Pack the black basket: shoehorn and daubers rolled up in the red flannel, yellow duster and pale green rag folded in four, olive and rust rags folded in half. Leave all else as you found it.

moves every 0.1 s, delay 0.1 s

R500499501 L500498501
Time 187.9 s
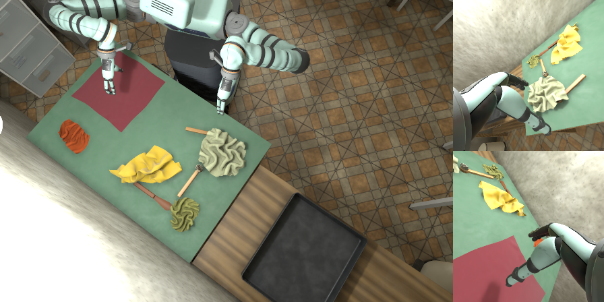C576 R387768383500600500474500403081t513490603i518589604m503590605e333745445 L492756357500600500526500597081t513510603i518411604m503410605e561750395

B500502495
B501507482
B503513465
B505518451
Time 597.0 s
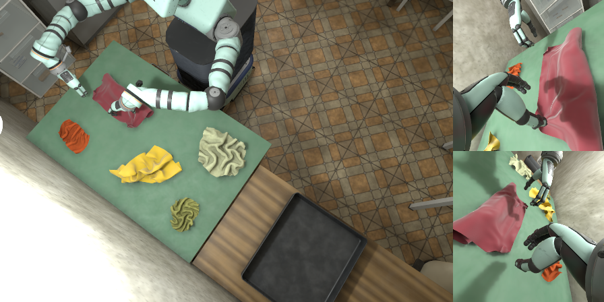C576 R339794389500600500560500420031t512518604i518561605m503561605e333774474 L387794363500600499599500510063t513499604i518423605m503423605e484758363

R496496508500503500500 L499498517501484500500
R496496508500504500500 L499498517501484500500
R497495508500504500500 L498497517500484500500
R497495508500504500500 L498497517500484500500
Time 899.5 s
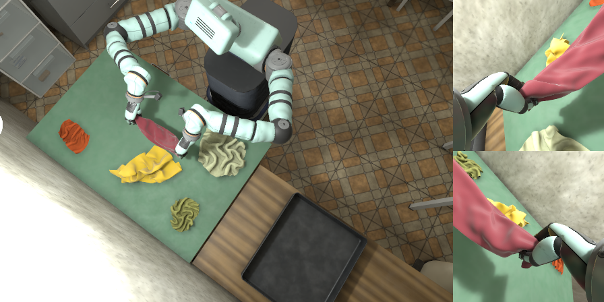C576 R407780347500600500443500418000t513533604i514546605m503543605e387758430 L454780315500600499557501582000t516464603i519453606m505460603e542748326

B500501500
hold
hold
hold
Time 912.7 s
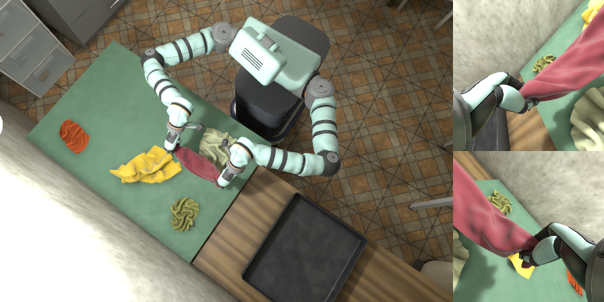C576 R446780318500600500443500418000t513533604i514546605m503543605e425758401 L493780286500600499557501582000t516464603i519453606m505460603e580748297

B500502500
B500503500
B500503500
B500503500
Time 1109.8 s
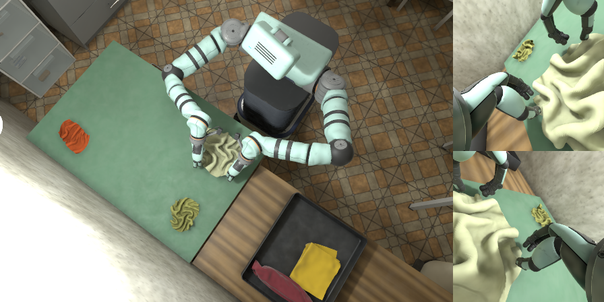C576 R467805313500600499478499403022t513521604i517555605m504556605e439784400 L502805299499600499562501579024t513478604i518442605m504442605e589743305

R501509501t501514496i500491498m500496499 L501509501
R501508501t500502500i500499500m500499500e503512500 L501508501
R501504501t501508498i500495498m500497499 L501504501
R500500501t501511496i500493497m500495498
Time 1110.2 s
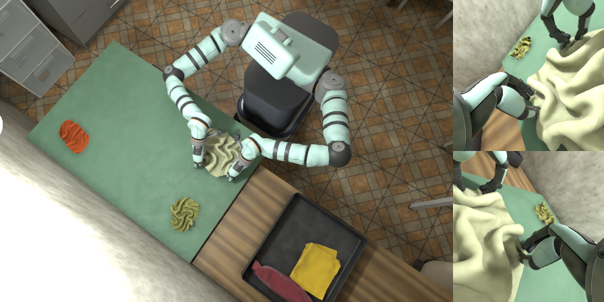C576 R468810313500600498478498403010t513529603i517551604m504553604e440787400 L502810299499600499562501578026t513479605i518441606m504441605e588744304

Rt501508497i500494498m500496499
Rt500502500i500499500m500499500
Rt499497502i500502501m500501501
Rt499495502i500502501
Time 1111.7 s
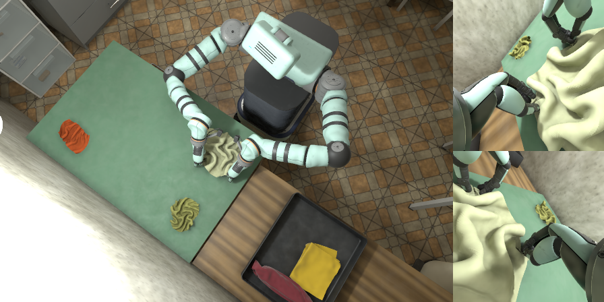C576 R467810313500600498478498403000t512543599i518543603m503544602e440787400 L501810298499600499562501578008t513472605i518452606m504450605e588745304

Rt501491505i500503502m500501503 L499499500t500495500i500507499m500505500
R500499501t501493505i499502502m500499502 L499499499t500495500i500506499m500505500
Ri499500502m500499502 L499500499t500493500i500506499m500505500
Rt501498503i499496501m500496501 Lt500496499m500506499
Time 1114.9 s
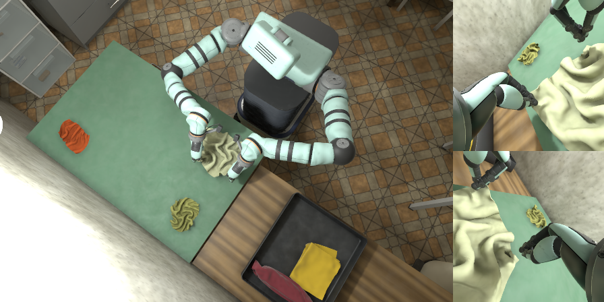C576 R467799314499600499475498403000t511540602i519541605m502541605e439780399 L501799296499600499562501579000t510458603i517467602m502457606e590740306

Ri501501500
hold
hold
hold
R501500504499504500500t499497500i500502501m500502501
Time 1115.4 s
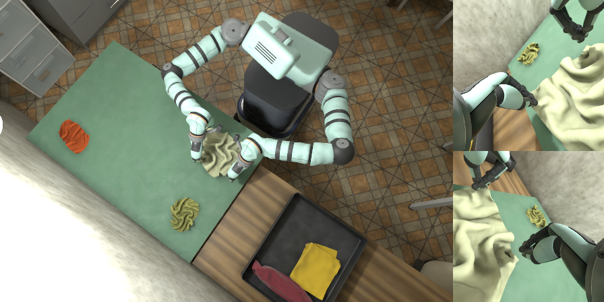C576 R467799314499600499475499403000t511540602i520542605m502541605e439780399 L501799296499600499562501579000t510458603i517467602m502457606e590740306

R502503506499508500500t499487502i501509503m499510502
R502504507500509500500t499477502i501519502m499516502
R502504507500509500500t499476501i500520501m500517501
R503504506500509500500t500484500i499512499m501513499
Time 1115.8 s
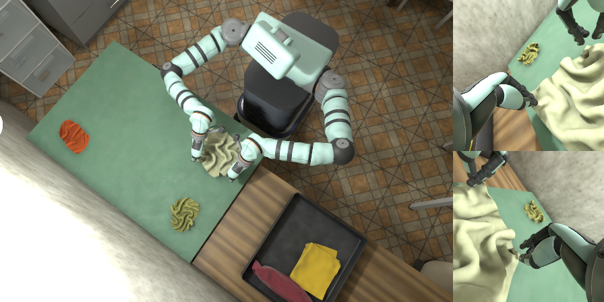C576 R467801317499600498462498407021t510521604i521555608m502555607e439780400 L501799296499600499562501579000t510458603i517467602m502457606e590740306

R503505506501509500500t501493500i499510498m501509499
R502505505i498506497m501505499
R501506503i499504498
R501506502t501500500i499501499
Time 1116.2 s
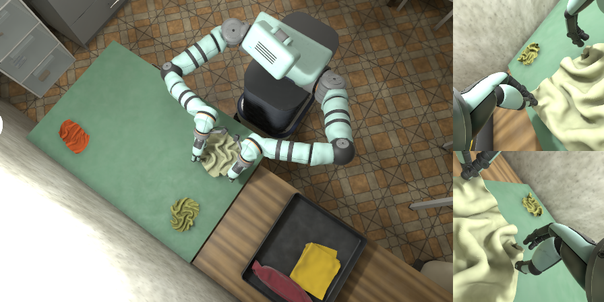C576 R468804318499600499455498411037t511514604i519564606m503564606e439780400 L501799296499600499562501579000t510458603i517467602m502457606e590740306

R501506502
Rt501501501i499499500
R501500501
hold
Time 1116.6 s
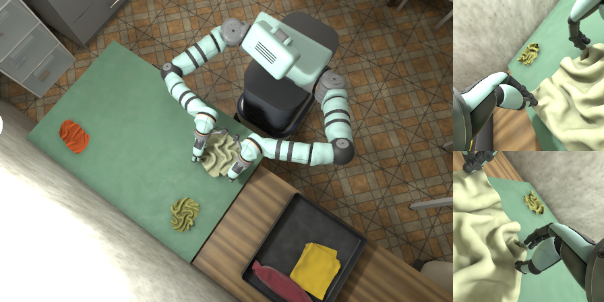C576 R468806319499600499455498411036t512515604i518564606m503564606e438781401 L501799296499600499562501579000t510458603i517467602m502457606e590740306

hold
hold
R500501501
R500504501
R501505501
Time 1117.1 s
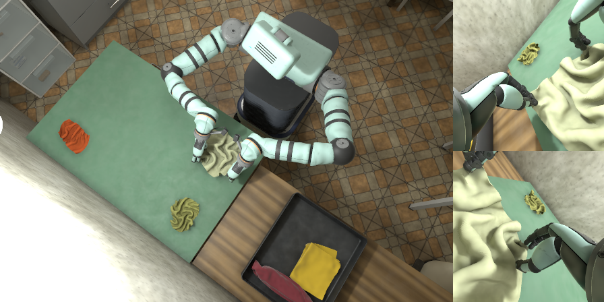C576 R468807319499600499455499411036t512515605i518563606m503564606e438782401 L501799296499600499562501579000t510458603i517467602m502457606e590740306

R501505501
R501505501
R501505501
hold
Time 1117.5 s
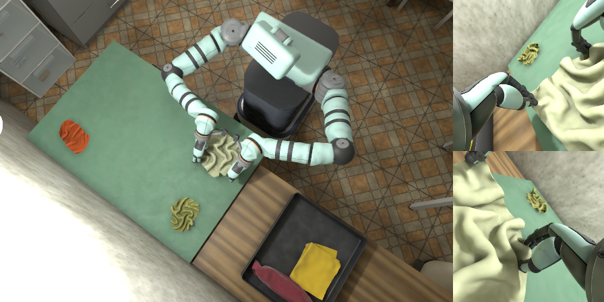C576 R468810319499600499455498411036t512515605i518563606m503564606e439784401 L501799296499600499562501579000t510458603i517467602m502457606e590740306

Rt501500500
L500499501
Rm501499500
Rt501503500i500496500m501497500
R499501500t501505500i500494500m500494500
R499501499
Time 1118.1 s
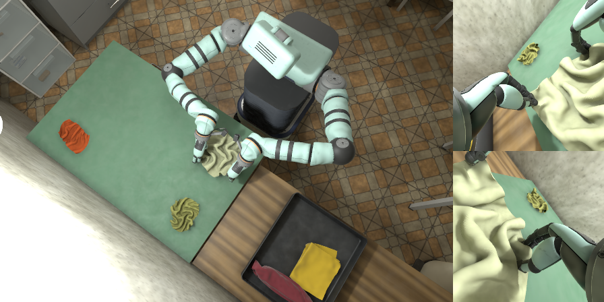C576 R468810319499600499455499411034t512516605i518562606m504562605e439784401 L501799296499600499562501579000t510458603i517467602m502457606e590741306

R499501498t501506500i500494500m500495500
R498501498t501501500i500494500m500494500
R498501498i500494500
R499501498i500493500m500494500
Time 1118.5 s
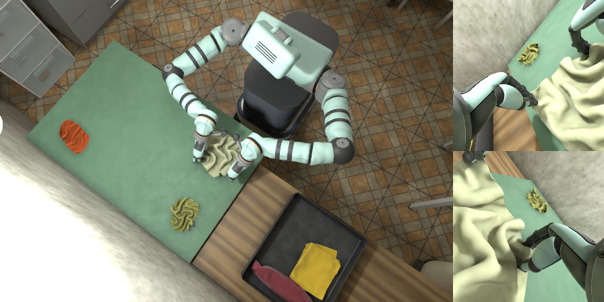C576 R468810318499600499455499411027t512515605i518555606m503556606e439784401 L501799296499600499562501579000t510458603i517467602m502457606e590741306

R499501498i500493500m500494500
R499502498i500493500m500494500
R499502498i500492499m500494499
R499502498i500492499m500494500
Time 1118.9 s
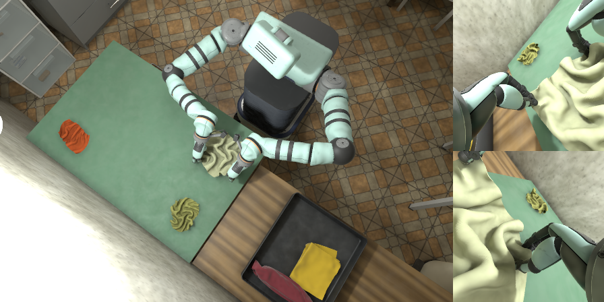C576 R467810317499600499455499411022t512514605i518548606m503549606e439784400 L501799296499600499562501579000t510458603i517467602m502457606e590741306

R499502498i500492499m500495500
R499501498i500494498m500495500
Rm500494500
Rm500495500
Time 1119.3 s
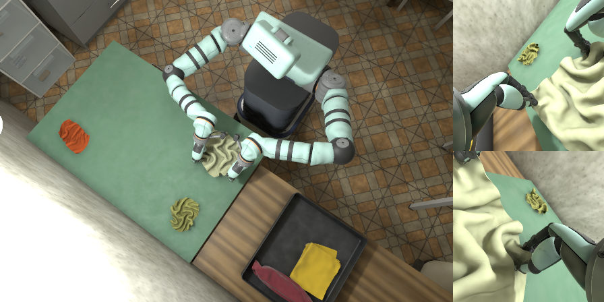C576 R467810316499600499455499411016t512512605i518539604m503542605e440784399 L501799296499600499562501579000t510458603i517467602m502457606e590741306

Rt502520497i499495498m500497498
Rt503533491i498487494m501493495
Rt504540484i497481489m501490493
Ri497482489
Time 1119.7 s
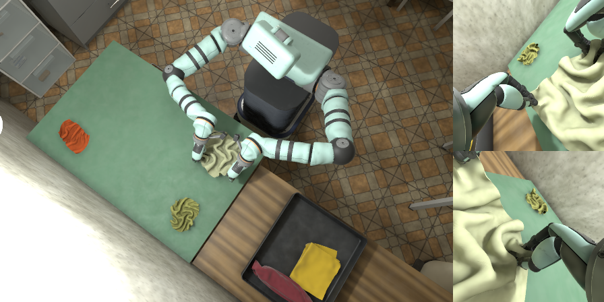C576 R467810315499600499455499411000t513525604i517537604m504536603e440784399 L501799296499600499562501579000t510458603i517467602m502457606e590741306

Rt504531485i497480487m500491495
Rt504532485
Rt504533485
Rt504533484
R500498501
R500497501
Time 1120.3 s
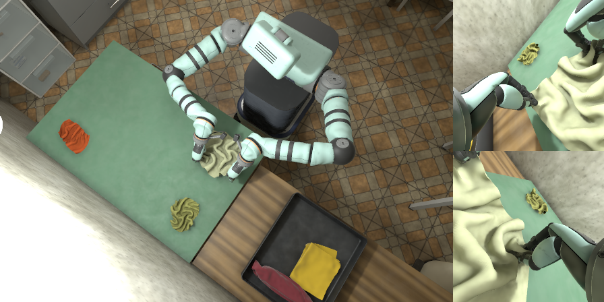C576 R467810315499600499455499411000t512526604i517536603m504535603e440784400 L501799296499600499562501579000t510458603i517467602m502457606e590740306

R500496501
R500495501t505533484
hold
R501495501
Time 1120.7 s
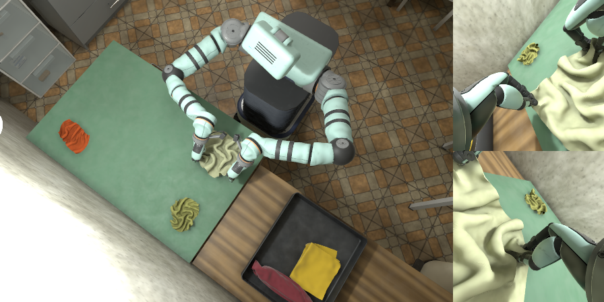C576 R466809315499600499455498411000t512526604i517536603m504535603e440783400 L501799296499600499562501579000t510458603i517467602m502457606e590740306

R500490501m501491495
R500485502500499500500
R500483502
R500482501500499500500
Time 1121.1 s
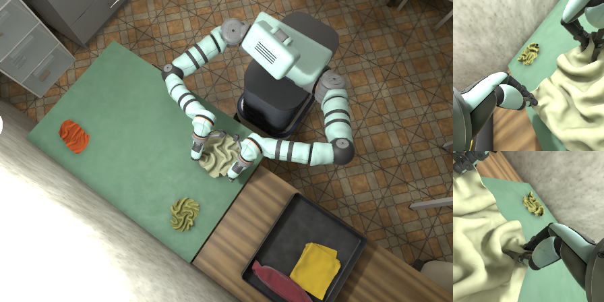C576 R466804316499600499456498410000t512526604i517537604m504535603e439780399 L501799296499600499562501579000t510458603i517467602m502457606e590740306

R500482501500498500500
R500485501
R500492502
hold
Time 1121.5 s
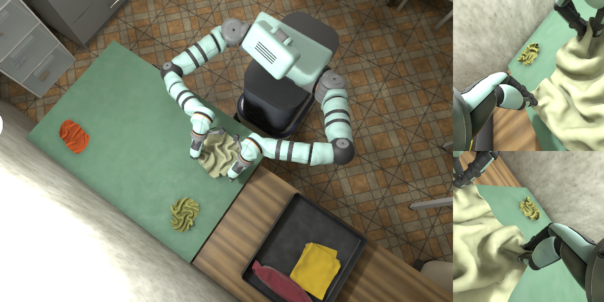C576 R466799316499600499458499409000t512526604i517537604m504535603e439777399 L501799296499600499562501579000t510458603i517467602m502457606e590740306

hold
hold
R498490501497500501500 L499488499497500502500
R494482502495500503500 L497477497495501504500
R492478503494500503500 L495472497495502505500
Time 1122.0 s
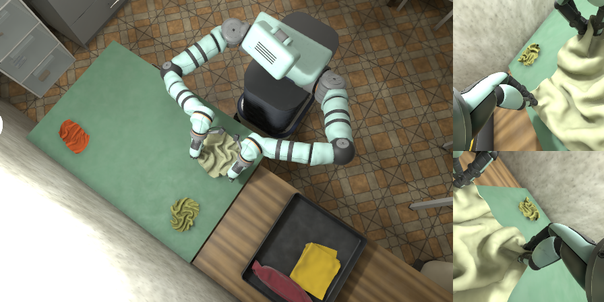C576 R465796316498600496458495410000t512526604i517537604m504535603e438776400 L500796295497600496562505578000t510458603i517467602m502456606e591739306

R492477503493500503500 L495471496494502505500
R491477502493500503500 L495471495494502504500e500492504
R490477501494500503500 L495470495495502504500
R491476500494500503500 L494471495495502505500
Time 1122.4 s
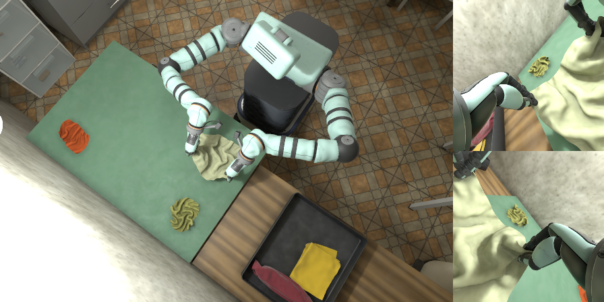C576 R461787316493599486458485411000t512527604i517537604m504535604e436773403 L498783293490599489564515575000t510457602i517467602m502456606e592735308

R491474500493500503500 L495471495494502505500
R491475500492500504500 L495470494493501506500
R491475499492500504500 L495471494493501506500
R490475498492500504500 L494472494493501506500
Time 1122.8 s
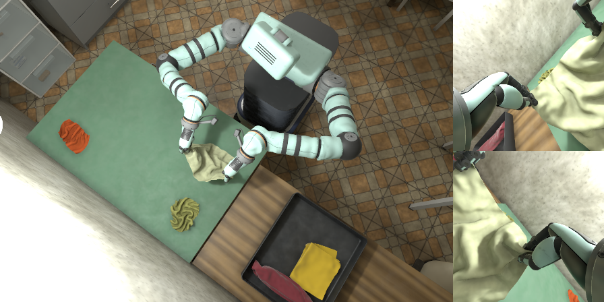C576 R456776315488596475459473413000t512527604i517537604m504535604e435771405 L495771290482596480564527572000t510457602i517467602m502456606e593733309

R490475497492500504500 L494472493493501507500
R490475497492500504500 L494472493494501507500
R490474498492500504500 L494472493494502506500
R490474498492500504500 L494472493493502506500e497498501
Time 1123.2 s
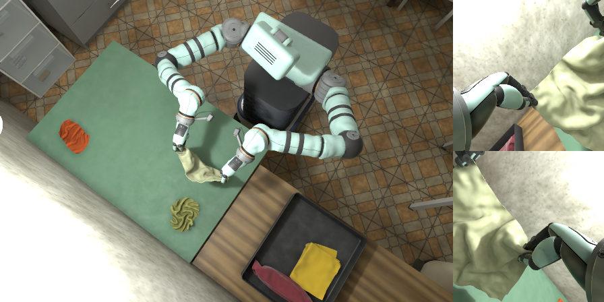C576 R451765313483592464461460417000t512527604i517537604m504535604e435769406 L491759286473592472562539568000t510457602i517467602m502456606e593732309

R490474497492500504500 L494472494493501506500e496496502
R491474497492500504500 L495472494494501506500
R490475497492500503500 L495472493494501506500
R490476497492500503500 L494473493493501506500
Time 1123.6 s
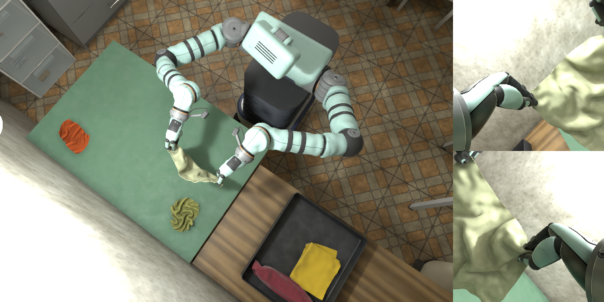C576 R446754311478586454464449422000t512527604i517537604m504535604e435767406 L488747282464586464560551562000t510457602i517467602m502456606e593730310

R491477497493500504500 L494475494494501506500
R493479498494500503500 L496478495495501505500
R495483499495500502500 L497481496495501504500
R497489500496500502500 L499488498
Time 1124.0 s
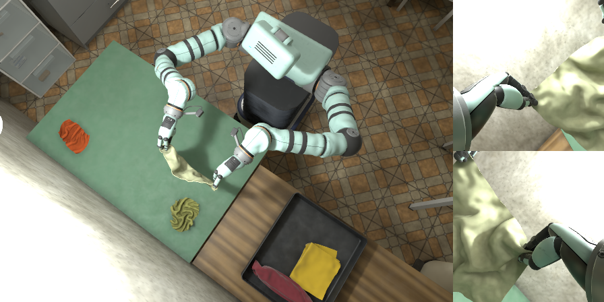C576 R442745309475580446466440427000t512527604i517537604m504535604e435765406 L486737279458580458557560557000t510457602i517467602m502456606e591730311

hold
hold
hold
hold
